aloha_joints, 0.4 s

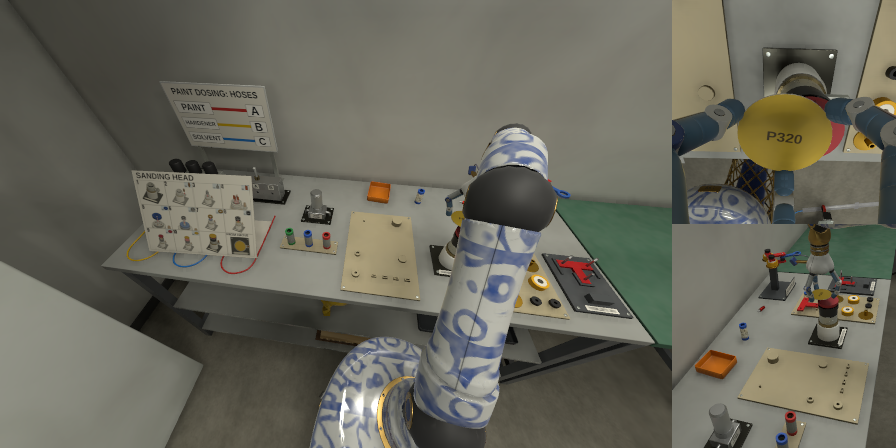R joints 2 32 -24 76 13 75 92, 558 -158 1066, 0 0 -100, -47 -88 0, 71, tips 0 -43 146, 38 22 146, -39 23 146. Torso joints 538. Base. Head 9 47. Camera 19 163 1562, 67 10 -73, 15 -99 0
[0.035, 0.558, -0.423, 1.320, 0.228, 1.310, 1.601, 0.50, 0.000, -0.043, 0.146, 0.038, 0.022, 0.146, -0.039, 0.023, 0.146, 0.538, 0.000, 0.000, 0.000, 0.149, 0.822]

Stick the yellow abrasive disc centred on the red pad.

[0.076, 0.539, -0.433, 1.415, 0.226, 1.241, 1.532, 0.40, 0.000, -0.041, 0.146, 0.036, 0.021, 0.146, -0.036, 0.021, 0.146, 0.538, 0.000, 0.000, 0.000, 0.146, 0.820]
